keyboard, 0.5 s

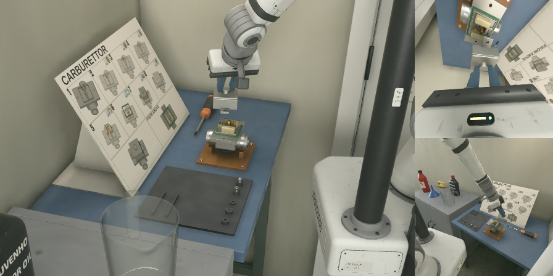R 56 537 1197, -12 83 54, -97 0 -23, 19. Base. Camera 699, 1 49 87, 100 -2 0

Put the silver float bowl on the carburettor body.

> d7 f27 s32 e9 x12
